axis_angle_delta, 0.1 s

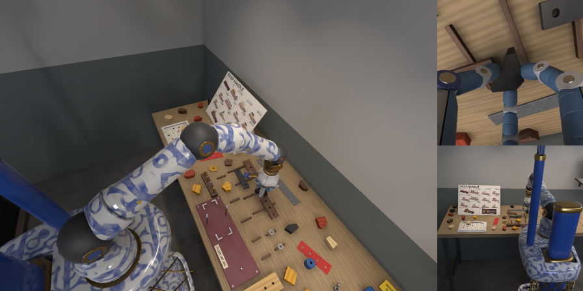R 649 45 66, 0 0 -100, 80 60 0, 26, tips 0 -22 146, 18 11 146, -17 10 146. Base. Camera 248 -264 842, 32 60 -74, 90 -43 4

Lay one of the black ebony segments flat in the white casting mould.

position: 0.0 -0.1 0.0; rotation: 0.80 0.60 0.00 0.1; gripper: 1.1; thumb: 0.0 1.3 -0.6; index: -1.6 -1.1 -0.9; middle: 1.7 -0.9 -0.9
base: -0.8 2.1 0.0
